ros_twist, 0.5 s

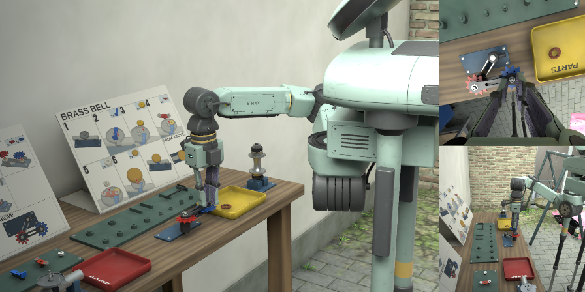R 574 -56 80, 0 0 -100, -43 -90 0, 15. Camera -90 1233 675, 41 -86 -30, -91 -42 -4

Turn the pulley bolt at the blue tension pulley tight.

twist: {linear: {x: 0.004, y: -0.014, z: 0.001}, angular: {x: 0.00, y: 0.00, z: 2.15}}
gripper: {position: 0.015}
